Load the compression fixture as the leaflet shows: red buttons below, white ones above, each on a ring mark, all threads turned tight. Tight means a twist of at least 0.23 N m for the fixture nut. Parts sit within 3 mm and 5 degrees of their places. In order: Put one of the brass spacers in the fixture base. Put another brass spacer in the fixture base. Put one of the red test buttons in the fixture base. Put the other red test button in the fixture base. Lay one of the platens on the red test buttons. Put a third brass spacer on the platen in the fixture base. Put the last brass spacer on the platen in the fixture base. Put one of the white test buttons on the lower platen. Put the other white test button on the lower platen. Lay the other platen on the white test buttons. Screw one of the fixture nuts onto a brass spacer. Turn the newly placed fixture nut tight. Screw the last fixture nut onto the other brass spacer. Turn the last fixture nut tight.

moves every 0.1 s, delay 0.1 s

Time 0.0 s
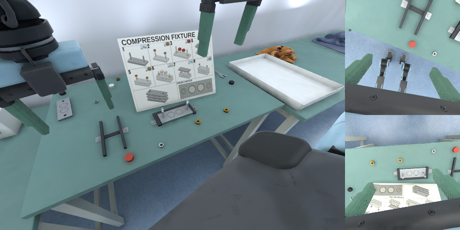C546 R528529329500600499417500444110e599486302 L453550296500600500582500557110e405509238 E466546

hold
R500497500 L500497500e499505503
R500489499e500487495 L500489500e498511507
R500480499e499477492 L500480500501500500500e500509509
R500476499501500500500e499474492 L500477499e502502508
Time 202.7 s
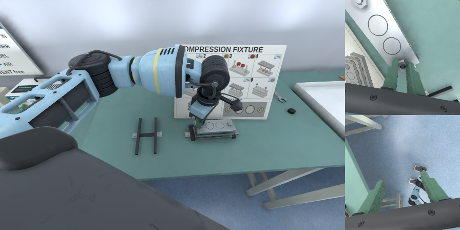C550 R608579243500600500508500400068e633540172 L526602324500600500434500425016e450550328 E525550

L500500500500546500500
L500500500500556500500
L499500499500557500500
L499500499500558500500
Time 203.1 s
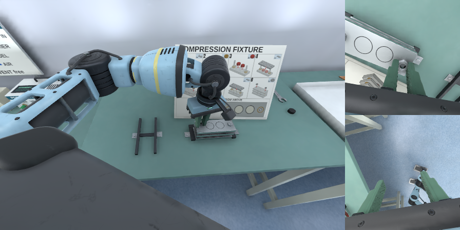C550 R608579243499600500508500400068e633540172 L527602324500600500400500491016e450549328 E525550

L499500499500558500500
L498500499501558500500e498494501
L498500499501558500500
L498500499500558501500
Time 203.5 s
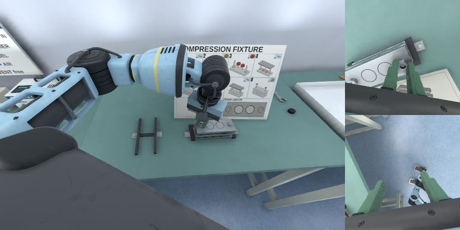C550 R608578243499600500508500400068e633540172 L527602324501600501430500571016e449547328 E525550

L497500500500558501500
L497500500500558501500
L497500500500558501500
L497500501501558501500
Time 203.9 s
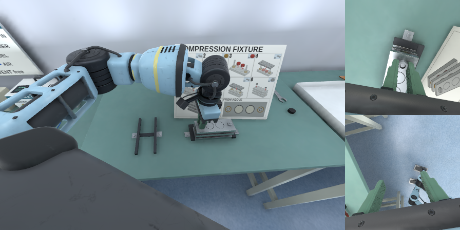C550 R608578243499600500508500400068e633540172 L527602324501600500510500600016e449547328 E525550

L497500501501558501500
L497500501501557501500e499495500
L497500502501557501500
L498500502501557500500
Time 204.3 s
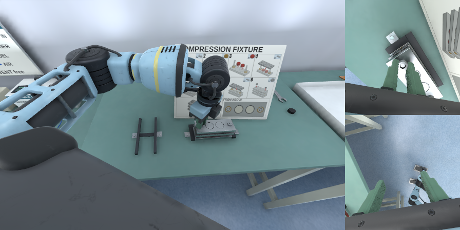C550 R608579243500600500508500400068e633540172 L527602324500600500576500565016e449547328 E525550

L498500502501558500500
L498500503501558500500
L499500503501558500500
L499500503501558500500
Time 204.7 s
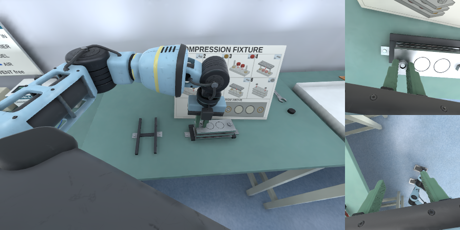C550 R608579243499600500508500400068e633540172 L527602324500600499596500473016e449546328 E525550

L499500503501557500500e501495500
L500500502501557500500
L500500502501554499500
L500500502501534499500
